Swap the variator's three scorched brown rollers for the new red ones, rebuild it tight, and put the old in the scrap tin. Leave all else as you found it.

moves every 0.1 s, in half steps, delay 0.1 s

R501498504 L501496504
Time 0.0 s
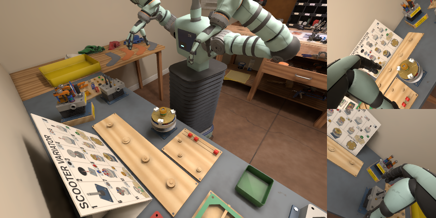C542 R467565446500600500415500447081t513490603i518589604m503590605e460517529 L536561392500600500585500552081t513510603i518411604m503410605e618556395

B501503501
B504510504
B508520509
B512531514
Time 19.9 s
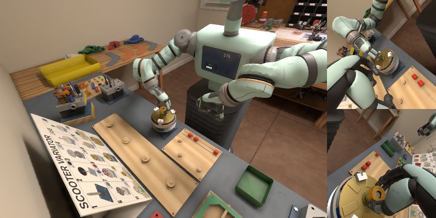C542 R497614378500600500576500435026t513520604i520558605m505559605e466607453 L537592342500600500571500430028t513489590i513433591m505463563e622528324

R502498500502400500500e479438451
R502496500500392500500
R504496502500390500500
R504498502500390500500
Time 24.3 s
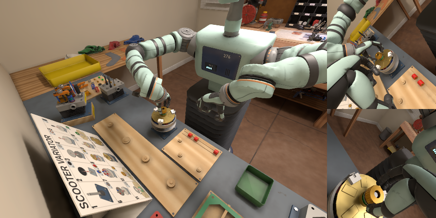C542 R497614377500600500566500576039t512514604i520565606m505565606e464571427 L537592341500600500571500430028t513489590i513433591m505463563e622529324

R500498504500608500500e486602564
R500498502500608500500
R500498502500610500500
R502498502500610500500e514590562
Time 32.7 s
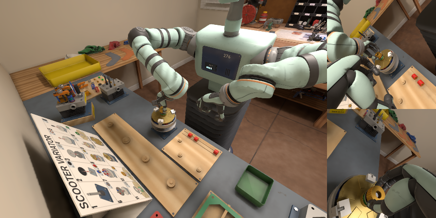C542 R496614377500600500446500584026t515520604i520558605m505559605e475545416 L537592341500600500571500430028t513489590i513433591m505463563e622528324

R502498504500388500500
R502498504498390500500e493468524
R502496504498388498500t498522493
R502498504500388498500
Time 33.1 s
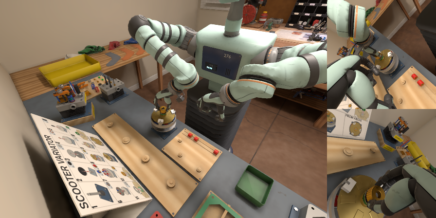C542 R496613377500600500401500516026t514520604i520558605m505559605e474536421 L537592341500600500571500430028t513489590i513433591m505463563e622529324

R502498504500388500500e464488559
R502498504498390500500
R502498504498390498500
R502498504500388498500
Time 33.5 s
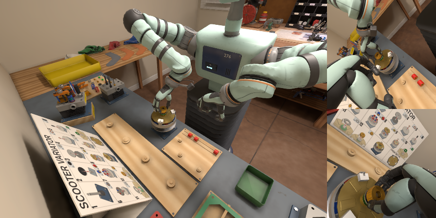C542 R497613377499600501421500439026t514520604i520558605m505559605e466534436 L537592342500600500571500430028t513489590i513433591m505463563e622529324

R502498504500388498500t499511498i499495499m500495499
R502498504498388498500t500499500i500499500m500499500
R502498504496438498500i500501500m500501500
R502498504498526498500t499499500i500501500m500502500
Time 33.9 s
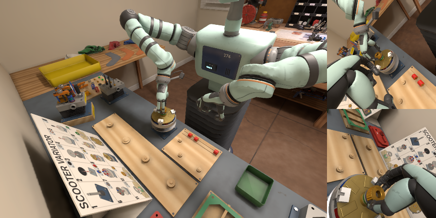C542 R496613378499600500478500402029t515518605i521560606m505560606e460537453 L537592342500600500571500430028t513489590i513433591m505463563e622529324

R504498502500586498500t499498500i500502500m500502500
R506496500498606498500t500497500i499501500m500503500
R506496500498610500500t500496500i499504500m500504500
R504496502500610502500
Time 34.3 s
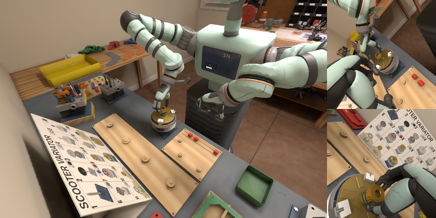C542 R496613378501600500419501442035t514515605i520562606m505563606e466536436 L537592342500600500571500430028t513489590i513433591m505463563e622529324

R504496502500610500500t499498500
R504498502498610500500t499500500m501500500
R504498502500608502500
R502498502500608500500
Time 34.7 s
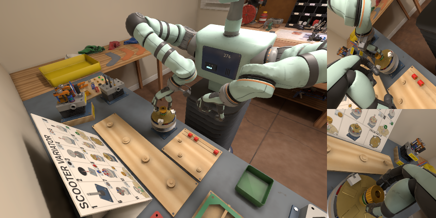C542 R496613378500600500402500522038t513514605i520565606m505565606e474538421 L537592342500600500571500430028t513489590i513433591m505463563e622528324

R502498504500608500500
R500498504500608500500
R500498502500608500500
R500498502500606500500e482558501
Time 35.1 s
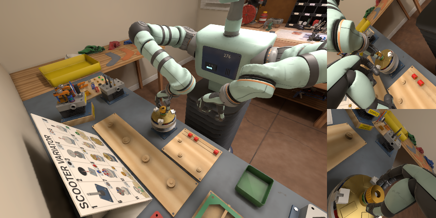C542 R497613378500600500450500587038t513514605i520565606m506564606e475545416 L537592341500600500571500430028t513489590i513433591m505463563e622528324

R500498504500606500500
R500500504500608500500
R500500504500608500500
R500498504500608500500
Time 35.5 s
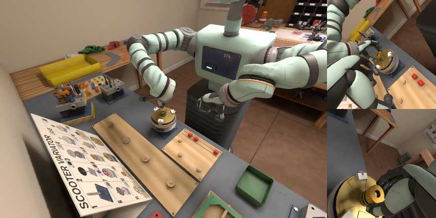C542 R497613377500600500530500595038t513514605i520565606m506564606e468561421 L537592341500600500571500430028t513489590i513433591m505463563e622528324

R500498504500608500500e468600555
R500498504500608500500
R500498504500608500500
R502498502500610500500e498602564
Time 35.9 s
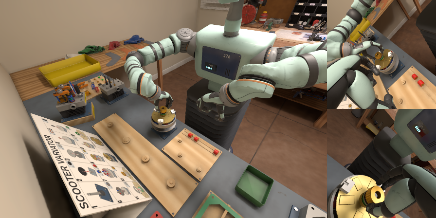C542 R497613378500600500590500543038t513514605i520565606m506564606e462582434 L537592342500600500571500430028t513489590i513433591m505463563e622529324

R500498502500610500500
R500498502500610500500e518592558
R502498502500610500500t500506500i500493500m500494500
R502498502500610500500t500511500i500489500
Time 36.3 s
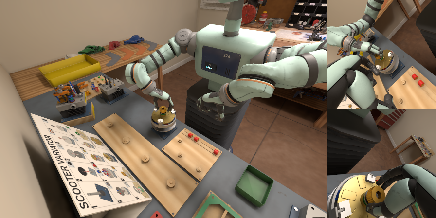C542 R497613378499600499592500462035t513515605i520564606m506563606e465603447 L537592342500600500571500430028t513489590i513433591m505463563e622528324

R500496502500584498500t500505500i500494500m500494500
R502496502500540498500t501501499i500498499m500498499
Rt502508498i499494498m499494498
Rt503517495i499490497m499491496
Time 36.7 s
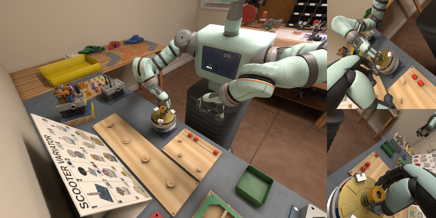C542 R497613378500600500571500430029t512518604i520559605m506560606e468609452 L537592342500600500571500430028t513489590i513433591m505463563e622528324

Rt503523494i498488497m499489496
R500496502500474500500t502516496i499492498m500493497e496490486
R502496502500430500500m500493498
R502496502500402500500
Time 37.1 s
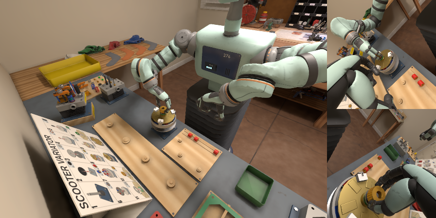C542 R497614378500600500586500449027t513519604i520558605m505559605e466606449 L537592342500600500571500430028t513489590i513433591m505463563e622529324

R502496502500392500500t501518496i499491498m500492498
R502496502500390500500t501520495i498490498m500491497e484412438
R502496502500390500500t501522493i498490497m500491496
R504496502498392500500
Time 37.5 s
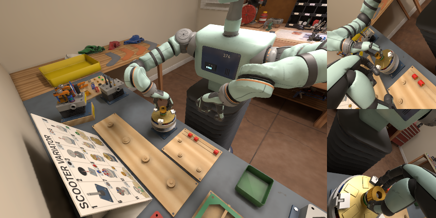C542 R497613378500600500596500529026t514519604i520557605m505558605e462586437 L537592342500600500571500430028t513489590i513433591m505463563e622528324

R504496502498392500500m500491497
R504496502500390502500
R504496502500390502500
R504496502500390502500t499522493
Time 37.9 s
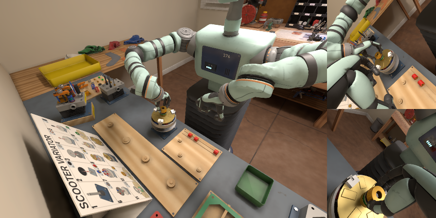C542 R496613378500600500544500590026t514519604i520558605m505558605e466564423 L537592342500600500571500430028t513489590i513433591m505463563e622528324

R504496502498390500500e539422457
R504496504500388500500
R504496504500388502500
R504496504498390502500e522448491
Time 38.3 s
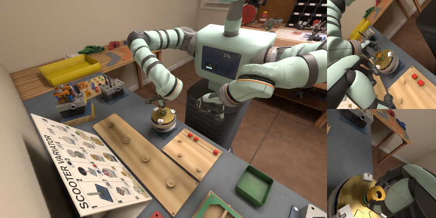C542 R496613377500600500464500593026t514519604i520558605m505558605e474547416 L537592341500600500571500430028t513489590i513433591m505463563e622528324

R504496504498390500500
R502496504500388500500
R504496504500388500500t498521494
R504496504500388500500e483474534
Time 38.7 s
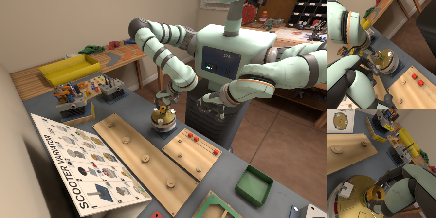C542 R496613377500600500407500536026t514519604i520558605m505558605e476538419 L537592341500600500571500430028t513489590i513433591m505463563e622528324

R502496506500388500500
R502496506498388498500
R502496506498388498500
R502496506498390498500
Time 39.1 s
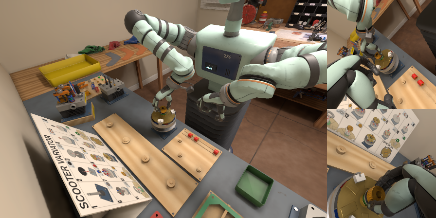C542 R496613377500600500411500455027t513519604i520558605m505558605e469534431 L537592341500600500571500430028t513489590i513433591m505463563e622529324

R502498506500390498500
R502498504500388498500
R502496504498388498500
R500496506496414498500t498522494
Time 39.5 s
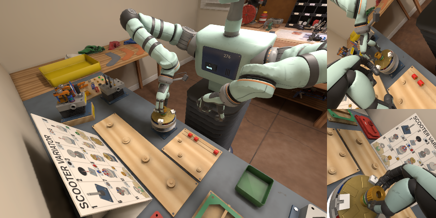C542 R497613377499600501472501404026t512519604i520558605m505559605e460537451 L537592342500600500571500430028t513489590i513433591m505463563e622529324

R500494504496458498500
hold
R502492502
hold
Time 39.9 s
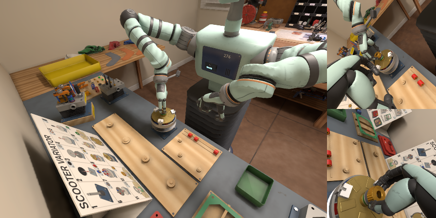C542 R497613377500600500490500400026t511520604i520558605m506559605e459537456 L537592341500600500571500430028t513489590i513433591m505463563e622529324

hold
hold
R502494502
hold
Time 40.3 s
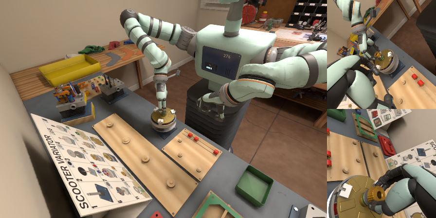C542 R497612377500600500490500400026t511520604i520558605m506559606e459537456 L537592342500600500571500430028t513489590i513433591m505463563e622529324

hold
R502484504
R498472502500500500500
R490472502500508500500t502517495i499492498m500490496
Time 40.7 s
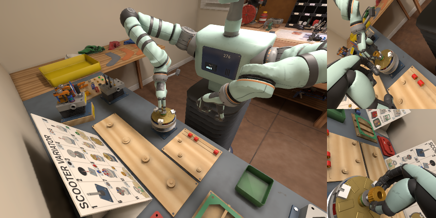C542 R496610378500600500490500401026t509520604i520557605m506560606e460535457 L537592342500600500571500430028t513489590i513433591m505463563e622529324

R478478501500518500500t504514497i499493499m500491497
R466488499500526500500t504516496m500490497
R458496497498532500500t504519495i499491498m499489496 L500498504t500499500
R454500499498534500500t503521494i499490497 L492502510t500497500i500503500m500500499
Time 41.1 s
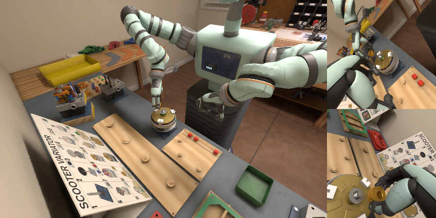C542 R489607377500600500472500404026t510519604i520557606m506559605e460534459 L537592342500600500571500430028t513489590i513433591m505463563e622529324

R452500499500534500500 L481506519t500499500i500500501m500501500
R452502499500534500500t504521493i498490497 L467510531i500500501m500501500e464512493
R454504499500532502500 L461514539t500501500m500500501e461550475
R468502499500520502500 L473508527e477558473
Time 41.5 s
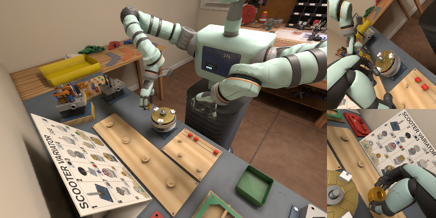C542 R478608377500600500448500414026t511520604i520557605m505559605e460535459 L530594348501600500571499430026t513487590i513433592m505464562e615533322

R488498498 Le494532486
R500496500500502500500
Lm500500499
hold
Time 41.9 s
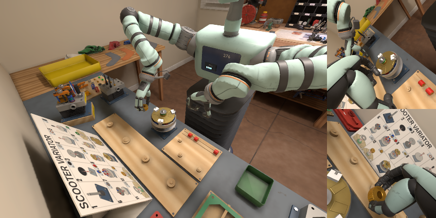C542 R476609376500600500445500416026t511520604i520557605m505559605e460535459 L529595348500600500572500430027t513488590i513433592m505463563e614537320

L502496500
L508494488496498500500
L517486474492494498500
L529478457488490498500
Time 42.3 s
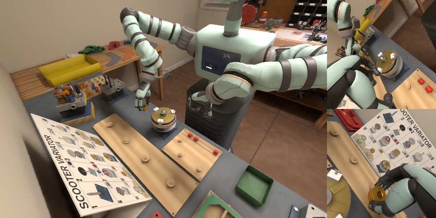C542 R476609376500600500445500416026t511520604i520557605m505559605e460535458 L530594345501600497573497432027t513488590i513433592m505463562e617536320

L540470441484486496500e540472513
L554462428482482497500e555466518
Rt504521494m500489496 L566454422480476497500e567474520
R502496502 L578448418482472496500e579482522
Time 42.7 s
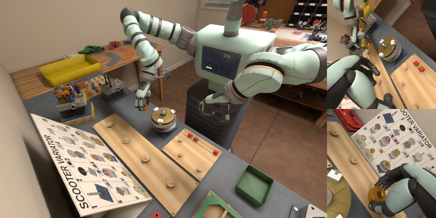C542 R476609376500600500445500416026t511520604i520557605m505559605e460535458 L542586330504599485581488443027t513488590i513433592m505463562e630530324

L590448417486470498500e587494524
L598452423488468500500e593508525
L602462433494468502500e591530522
L599476445500472506500e587550518
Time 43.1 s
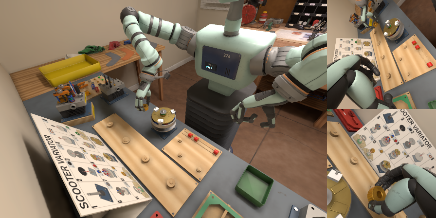C542 R476609376500600500446500416026t512519604i520557605m506559605e460535458 L562577313507597479592486465027t513488590i513433592m505463562e650533329

L587494460506476508500
L567510476514482508500e556584498
L546526491518490508500e534596487
L516536508520500509500e507602476
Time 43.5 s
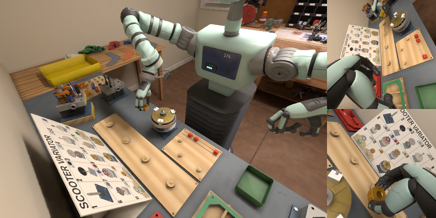C542 R476609376500600500445500416026t512519604i520557605m506559605e460535458 L577579306502599489597495477027t513488590i513433592m505463562e664552329

L487540522520508507500e483602466
L463540535518516506500e461602461
L443534546514524506500e439590458
L432524556510530504500e419576456
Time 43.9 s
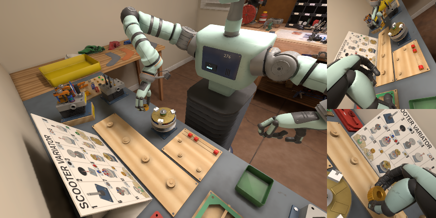C542 R476609376500600500445500416026t512519604i520557605m506559605e460535458 L570589313497600503594504465027t513488590i513433592m505463562e656574321

L430516562506532502500e411560460
L430508564502534500500e405544465
L436500564498532500500e405530471
L444498562494530498500e413520476
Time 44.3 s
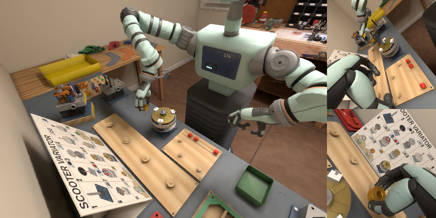C542 R476609376500600500445500416026t512519604i520557605m506559605e460535458 L555591326498600505582504443027t513488590i513433592m505463562e636584313

L455496553494526498500e424512484
L465494543494520500500e440506490
L477494533494514500500e458502493
L489494520e474502497
